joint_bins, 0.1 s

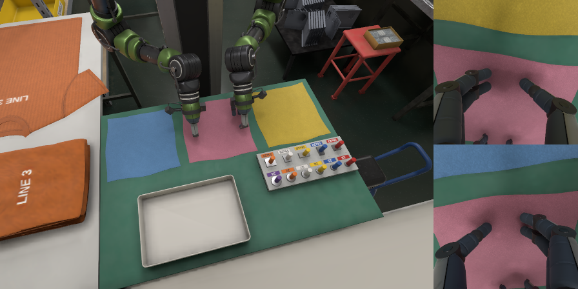R joints -39 -23 125 -26 -74 -136, 323 -79 24, -2 0 -100, -100 7 2, 43, tips 0 -31 145, 12 30 147, -12 30 147. L joints -36 -24 126 -23 -71 -142, 328 92 25, -2 0 -100, 100 1 -2, 43, tips 0 30 145, 12 -30 147, -12 -30 146. Torso joints 630. Base. Camera 758 -100 707, -45 11 -89, 23 97 0

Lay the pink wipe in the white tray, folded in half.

128 128 127 128 129 128 88 128 128 128 128 128 128 128 128 128 128 128 127 128 129 128 86 128 128 128 128 128 128 128 128 128 128 128 128 128
